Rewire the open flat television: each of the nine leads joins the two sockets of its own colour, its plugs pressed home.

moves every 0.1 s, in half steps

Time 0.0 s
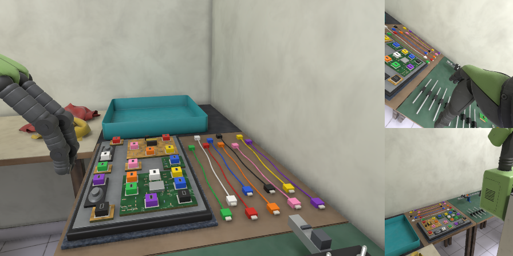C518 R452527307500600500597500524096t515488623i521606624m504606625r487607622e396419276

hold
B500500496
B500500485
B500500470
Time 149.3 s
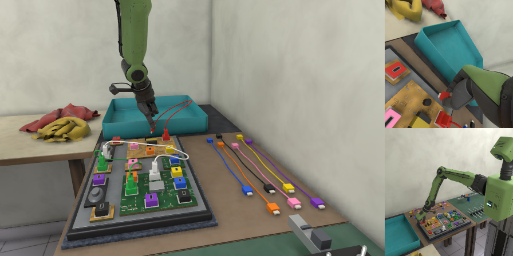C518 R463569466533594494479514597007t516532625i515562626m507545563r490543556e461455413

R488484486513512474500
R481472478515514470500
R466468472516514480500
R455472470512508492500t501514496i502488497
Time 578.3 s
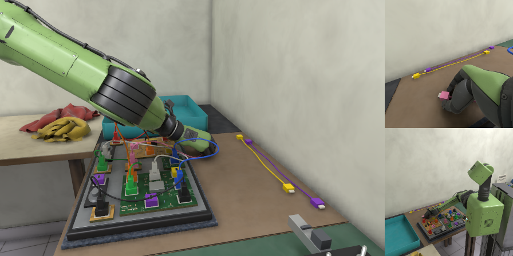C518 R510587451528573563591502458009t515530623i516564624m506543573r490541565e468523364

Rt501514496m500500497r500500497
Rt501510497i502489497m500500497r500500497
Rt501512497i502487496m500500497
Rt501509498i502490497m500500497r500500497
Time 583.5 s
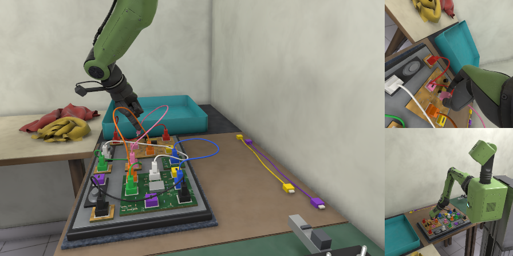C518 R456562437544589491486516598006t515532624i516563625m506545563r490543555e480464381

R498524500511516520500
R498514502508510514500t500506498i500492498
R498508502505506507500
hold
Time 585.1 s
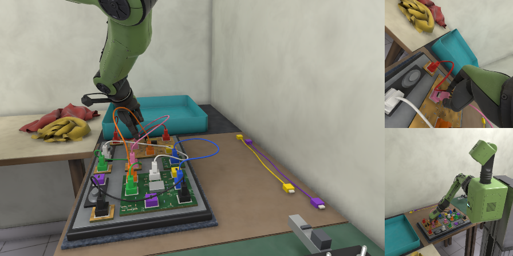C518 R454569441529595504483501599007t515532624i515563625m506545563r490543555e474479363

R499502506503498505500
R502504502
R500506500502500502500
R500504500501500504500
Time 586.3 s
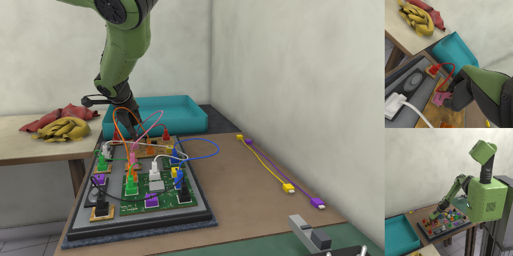C518 R451570441525597506482498598006t513533623i516562625m506545563r490543555e473481361

R489504496
R489504496502500502500
R490504496502500502500
R494504497
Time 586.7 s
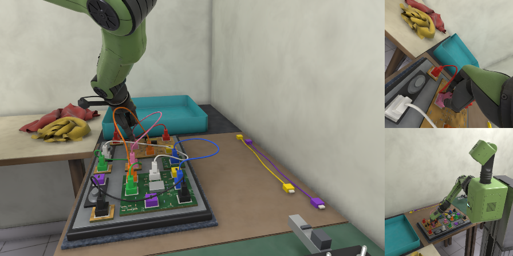C518 R449571441524597508482497598006t512533624i516562625m506545563r490543555e472483359

R500502500
R504500501
R506500501
Rt504515496i502484495
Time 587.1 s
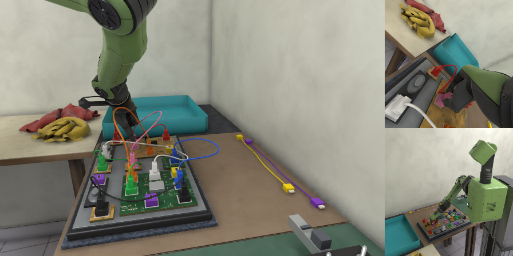C518 R450571441523597507482497598006t513533624i516562625m506545563r490543555e472483359

Rt504513496i502486496m500500499
R502502498t504515495i502484495
Rt504518494i503482493
Ri503481493
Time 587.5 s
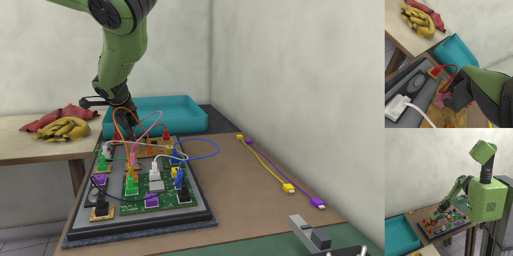C518 R450571441523597507482497598006t513533624i516561625m506545562r490543555e472483359

hold
hold
hold
hold
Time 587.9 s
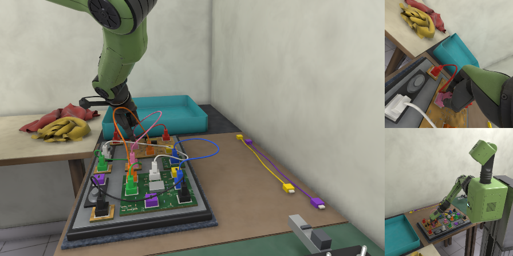C518 R450571441523597507482497598006t513533624i517561625m506545562r490543555e472483359

hold
hold
hold
hold
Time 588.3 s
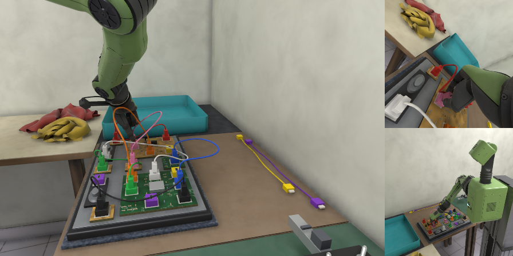C518 R450571441523597507482497598006t513533624i517561625m506545562r490543555e472483359

hold
hold
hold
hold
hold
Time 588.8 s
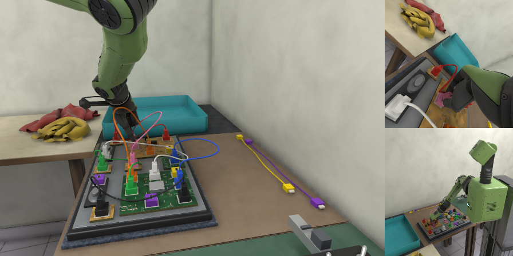C518 R450571441523597507482497598006t513532624i517561625m506545562r490543555e472483359

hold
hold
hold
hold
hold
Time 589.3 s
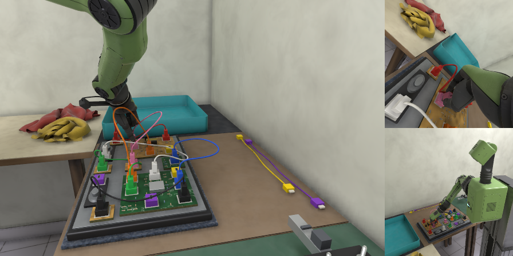C518 R450571441523597507482497598006t513532624i517561625m506545562r490543555e472483359

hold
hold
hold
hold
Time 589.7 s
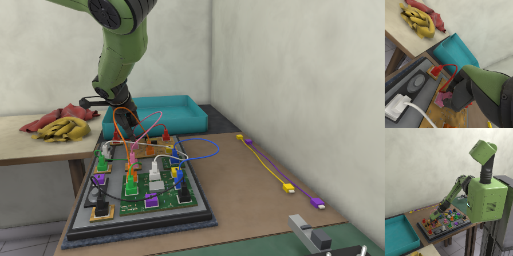C518 R450571441523597507482497598006t513532624i517561625m506545562r490543555e472483359

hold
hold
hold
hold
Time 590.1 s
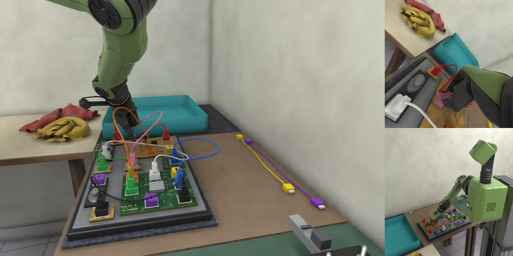C518 R450571441523597507482497598006t513532624i517561625m506545562r490543555e472483359

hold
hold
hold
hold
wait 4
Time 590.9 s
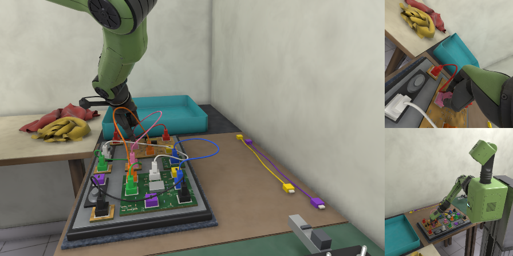C518 R450571441523597507482497598006t513532624i517561625m506545562r490543555e472483359

R500500500500500500500
hold
hold
hold
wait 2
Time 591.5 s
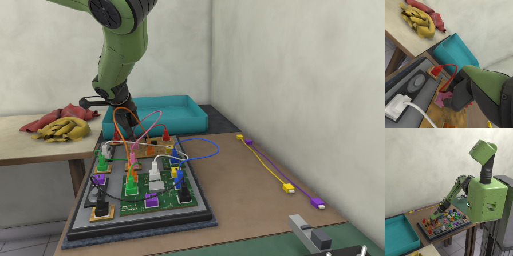C518 R450571441524597507482497598006t513532624i517562625m506545562r490543555e472483359

hold
hold
hold
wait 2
Ri502482493
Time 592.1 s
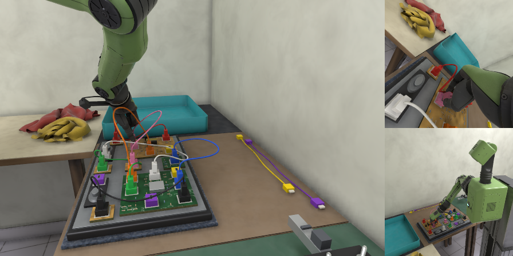C518 R450571441524597507482497598006t513532624i517562625m506545562r490543555e472483359

Ri502482494
Rt505527489i504473488m500500501r500500501
Rt505532486i505468484
R500500502500498498500i506468484
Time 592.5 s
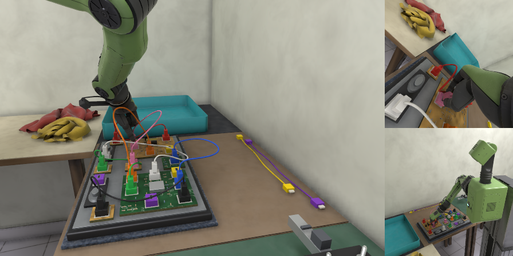C518 R450571441524597507482497598005t512533624i516561626m506545563r490543556e472483359

R497502504503492494500t505524491i504475489r500501499
R495502503505498495500t504516495i502483494m500501499
R495502503505512495500t505519494i503481493
R500502502502514500500t505523492i504478491
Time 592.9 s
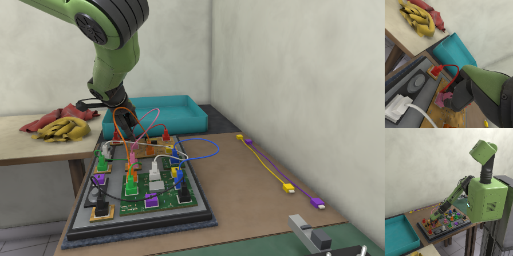C518 R449571441527596509485495599006t512532624i516561625m506546562r490544555e469488355

R507502497496508511500t506526490i505475489
R511502498493496517500t506529488i504472487m500499501
R508504499492486511500t505526490i503474489
R500502498499484496500t505522492i504478491
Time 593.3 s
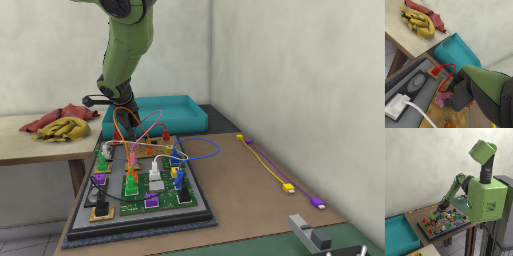C518 R450571441520598506480498598005t512533624i517561625m506545563r490544555e474479363

R494504501508492479500t505525490i503475489
R496504501508504489500t506529488i504472487
R506502503501514516500t506532486i504469485
R510506502497514516500t507533486i502468484
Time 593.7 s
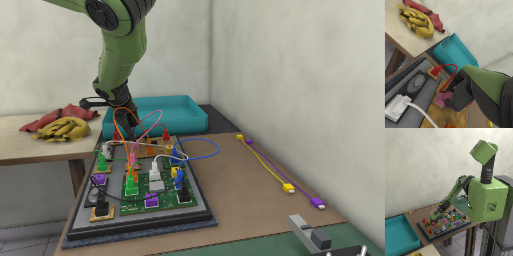C518 R450571441520598508484496599005t510533623i517560625m506545563r490544555e472483359

R501508496500508488500t508530488i504471486
R499508494501500484500t509533486i505469484
R503504496499494506500i505468484
R508506501498492514500
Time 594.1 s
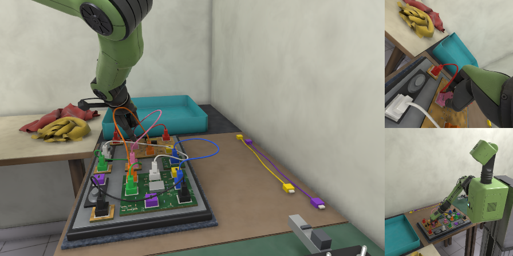C518 R450571440524597508484496599004t508533623i516560625m506545563r490544555e471485357

R506506503497496504500
R502504498499500496500
R501504494
R503504494500500498500
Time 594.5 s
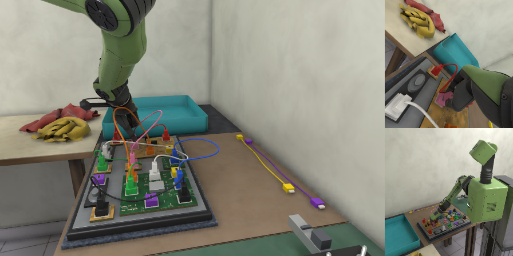C518 R450572441522597508482496598004t508533623i516560625m506545563r490544555e472484359

R502506498
hold
hold
hold
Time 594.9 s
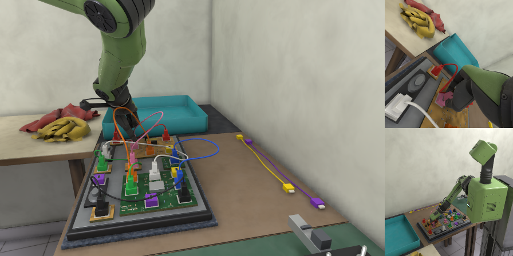C518 R450572441523597508482496598004t508533623i516560625m506545563r490544555e471484358

hold
hold
hold
hold
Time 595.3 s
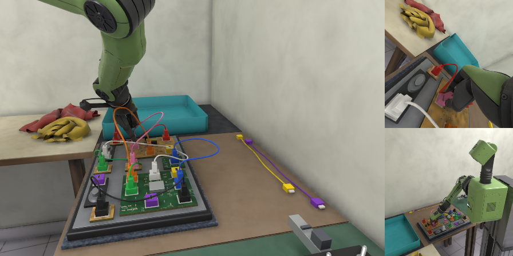C518 R450572441523597508482496598004t508533624i516560625m506545563r490544555e471484358

hold
hold
hold
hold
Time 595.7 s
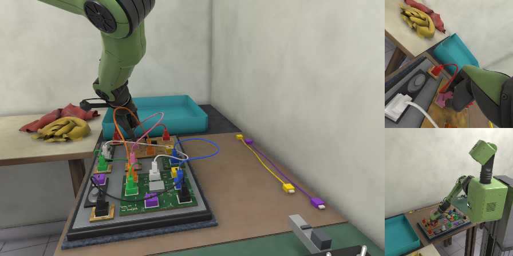C518 R450572441523597508482496598004t508533623i516560625m506545563r490544555e471484358

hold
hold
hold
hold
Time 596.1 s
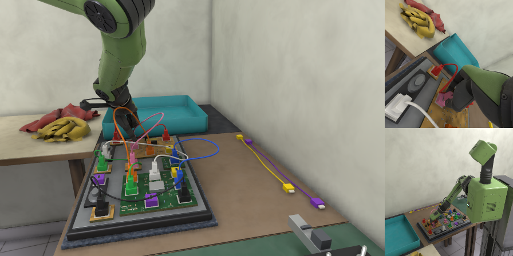C518 R450572441523597508482496598004t508533623i516560625m506545563r490544555e471484358

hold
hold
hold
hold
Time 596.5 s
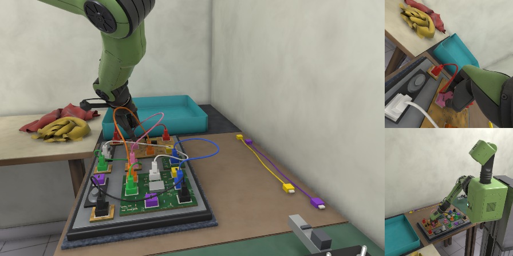C518 R450572441523597508482496598004t508533623i516560625m506545563r490544555e471484358

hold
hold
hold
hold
